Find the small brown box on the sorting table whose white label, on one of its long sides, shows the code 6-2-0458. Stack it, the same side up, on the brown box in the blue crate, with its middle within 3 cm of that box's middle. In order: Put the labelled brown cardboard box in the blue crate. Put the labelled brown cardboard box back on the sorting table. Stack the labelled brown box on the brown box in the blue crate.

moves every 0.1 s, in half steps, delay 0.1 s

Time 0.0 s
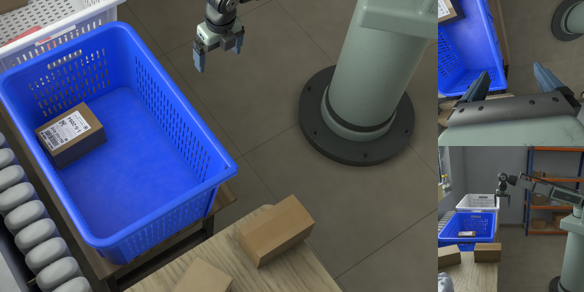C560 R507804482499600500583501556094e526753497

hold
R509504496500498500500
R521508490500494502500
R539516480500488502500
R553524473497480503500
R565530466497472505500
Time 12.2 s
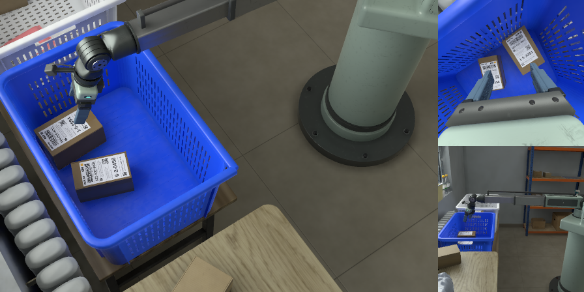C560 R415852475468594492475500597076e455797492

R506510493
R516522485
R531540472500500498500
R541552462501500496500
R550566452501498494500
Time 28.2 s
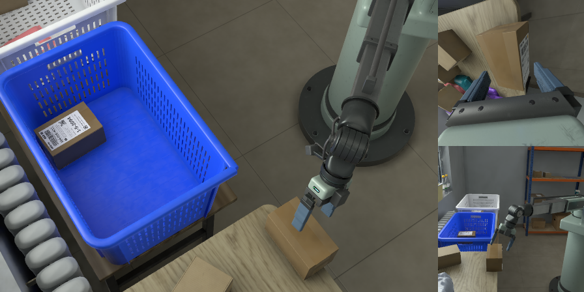C560 R564833390477590463575540552094e585784435

R482498490511496461500
R482500490510496463500
R484500490508498467500
R485502493506500473500
R491502496504500480500
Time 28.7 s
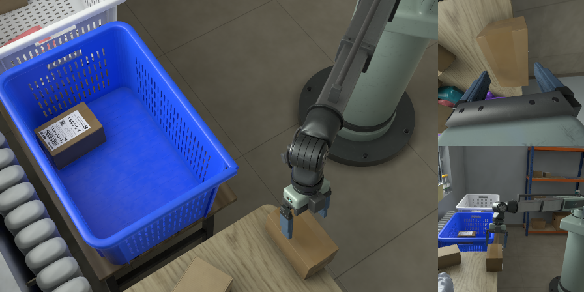C560 R559833387511595471582508557094e565780427

R495502497503500486500
R498500498502500492500
hold
R500500500
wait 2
R500502500
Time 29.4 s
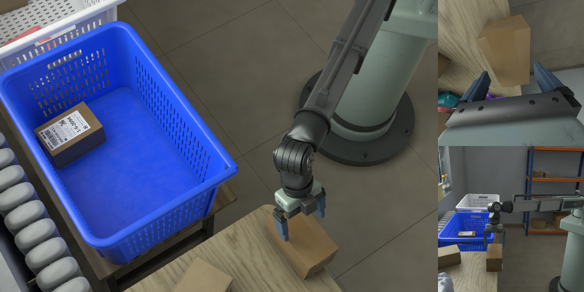C560 R558833387519595473582499557094e558781424

R502506498
R502510498
R502510498
R502510498
R503510497500498500500
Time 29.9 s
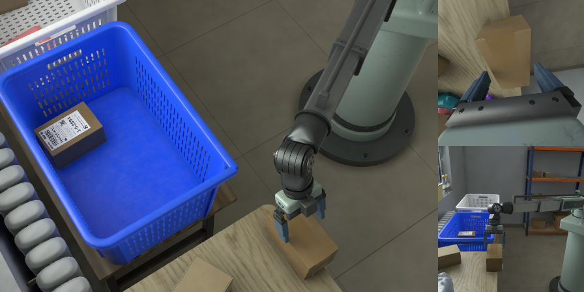C560 R558835386519595473582500557094e558782424

R503512497
R503512497
R503510497
R503508497
R502510498
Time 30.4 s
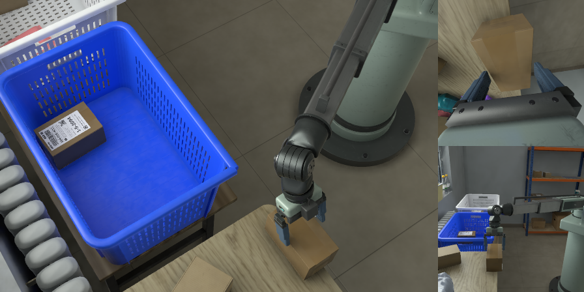C560 R559838386519595474582500558094e559785423

R502512498
R503510497
R503510497
R501510496
R500510498
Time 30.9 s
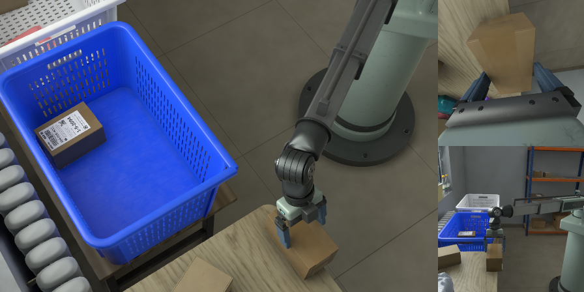C560 R560840385519595474582499558094e559787423

R502508498
hold
hold
hold
R500500500500500500496
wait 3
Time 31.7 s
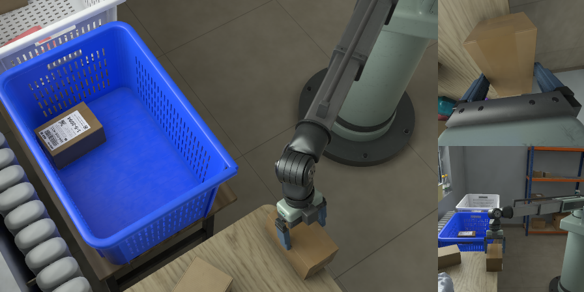C560 R560842385519595474582500558094e560789422

R500500500500500500496
hold
R500500500500500500496
hold
R500490500500500500496
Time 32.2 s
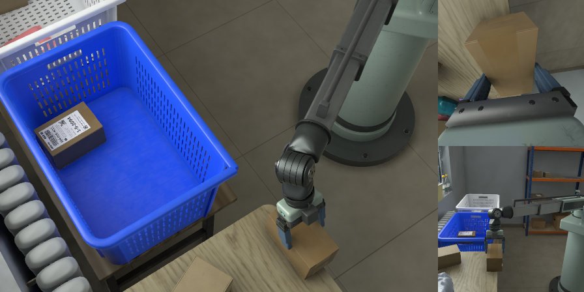C560 R560842385519595474582500558087e560789422

R500474500
R500450500
R500428500
R498414500
R496404501
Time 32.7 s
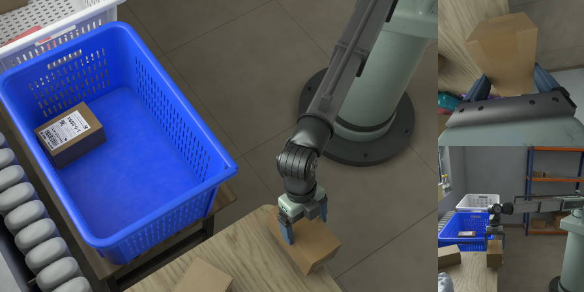C560 R560833385519595474582500558086e560781422

R490414506
R488428509
R488452508
R493480505
hold
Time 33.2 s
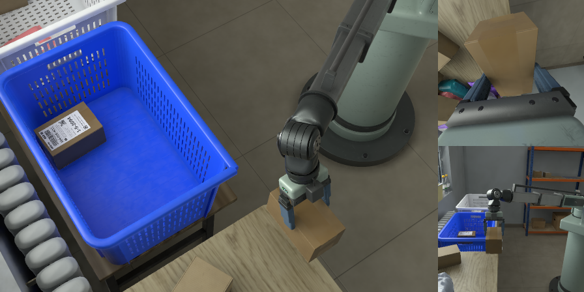C560 R558813386519595474582500558086e558763423

R500500500
hold
R491498504500502500500
R477498513500504500500
R457498527500510500500
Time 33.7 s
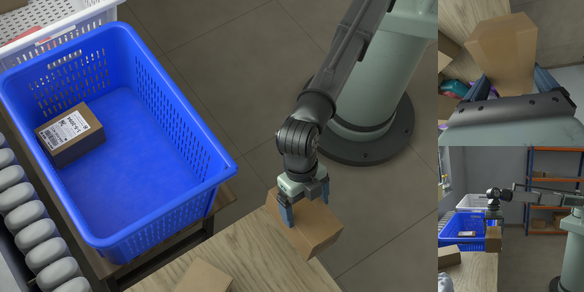C560 R557813386519595474582500557086e557763424

R438498539500514500500
R420500547500518500500
R408500555500522502500
R403500558500526502500
R400498561500530500500
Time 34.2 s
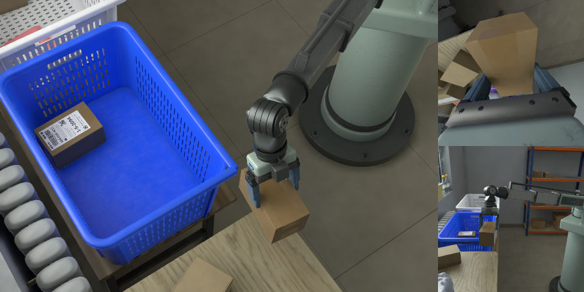C560 R538813398514595471590500544086e544763434

R398498561500532500500
R398498563500532500500
R402500560500532500500
R398500561500534500500
R403498558500534500500
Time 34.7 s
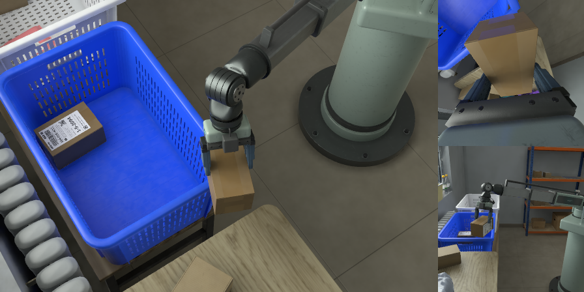C560 R514813412507594468598500520086e526763450

R398498561500536502500
R398500561500538502500
R402504562502536500500
R400508561500536500500
R398512561500538500500
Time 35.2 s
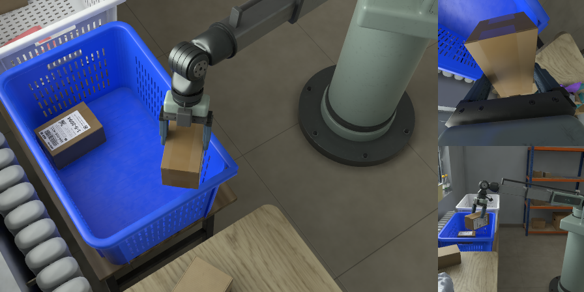C560 R489813428496594467599500489086e509763464

R400518561500538500500
R402522560500536500500
R405528558500534502500
R405534558502534500500
R407538557502534500500
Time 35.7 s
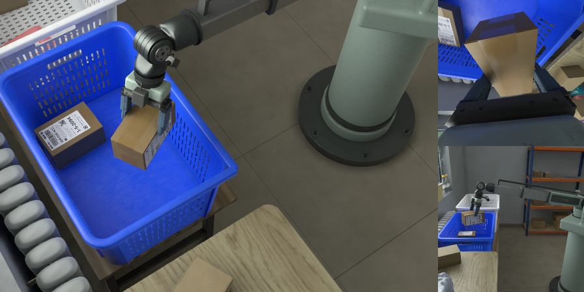C560 R461819445485594470589500455086e491768476

R409542559500532500500
R411548558500530502500
R413554556500528502500
R414558552500528500500
R416564553500526500500
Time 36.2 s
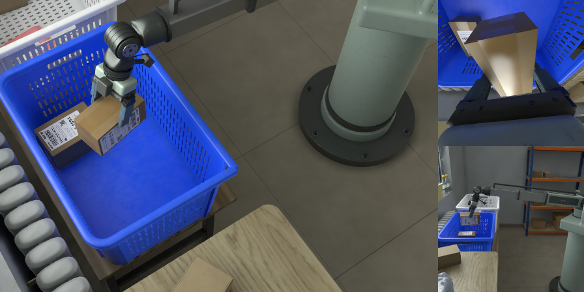C560 R441830458478594475575500434086e474778486

R419564549500522500500
R426562547500516500500
R425564549500510500500
R425566549
R423568548
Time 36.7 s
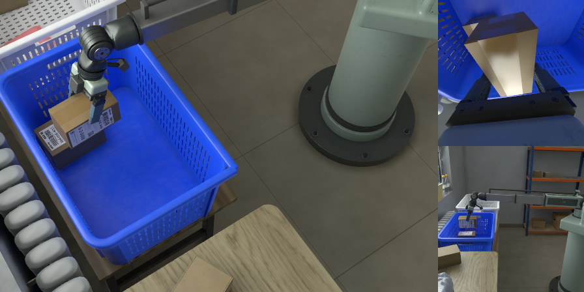C560 R419848472475594479563500422086e457793495

R426570545
R435574541
R447572533
R461562526
R474546517
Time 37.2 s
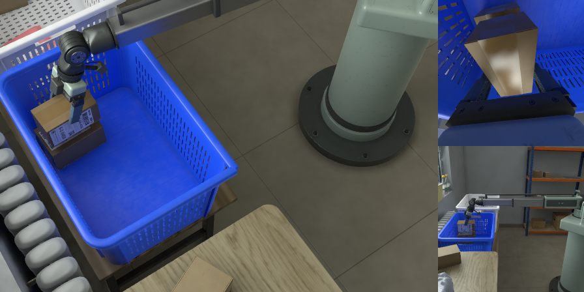C560 R402867483474594479563500422086e440810504

R488530508
hold
R500500500
R500498500
hold
R500502500500502500500
R500506500
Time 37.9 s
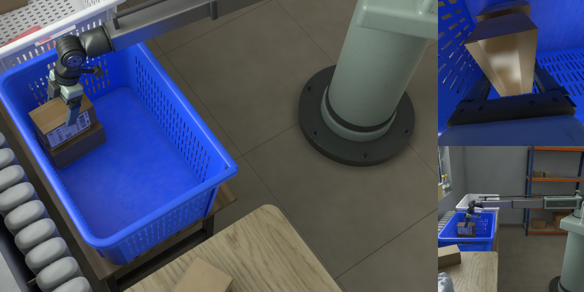C560 R399872484474594479563500422086e437816506

R500510500
R500510500
R500512500
R500512500
R500512500502500500500
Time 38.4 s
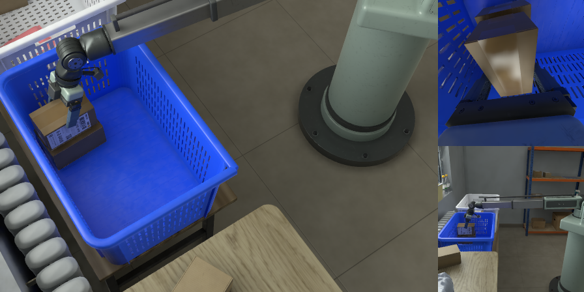C560 R399875484474594479562500422086e437818506

R502510500
R500498500500500500500
hold
hold
hold
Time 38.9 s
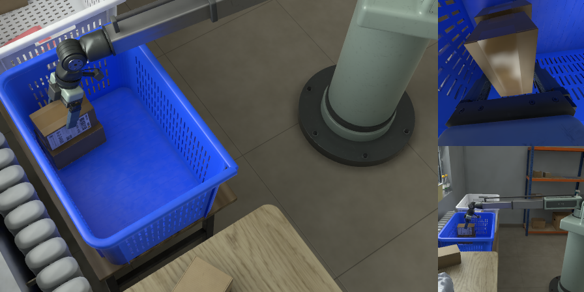C560 R399875484474594480562500422086e437819506

hold
hold
R502500500500500500510
hold
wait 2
R502492502
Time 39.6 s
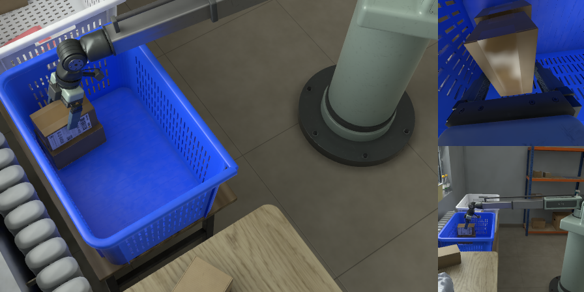C560 R400876484474594480562500422094e437819506

R505478505
R510460509
R514440511
R516418512
R514404511
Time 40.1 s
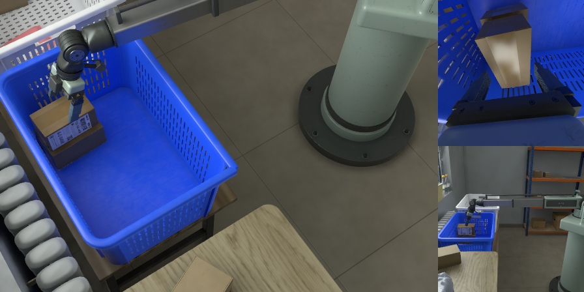C560 R401868485474594480562500422094e439812507

R512398509
R508400508
R507412506
R503434503
R504456501
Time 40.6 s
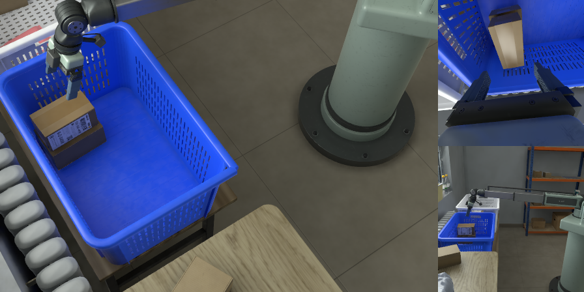C560 R404842488474594480562500422094e442790510

hold
hold
R500502500
hold
hold
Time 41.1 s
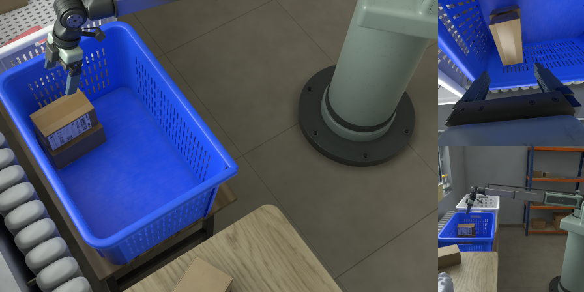C560 R405838488474594480562500422094e442785510

hold
hold
hold
hold
hold
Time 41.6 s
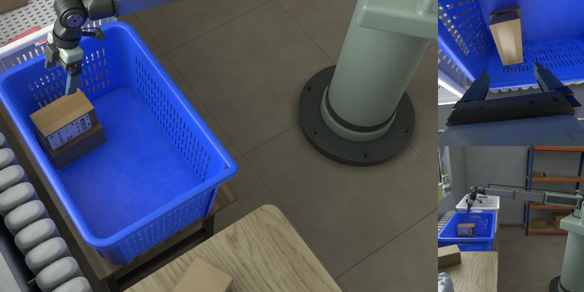C560 R405838488474594480562500422094e442785510

done
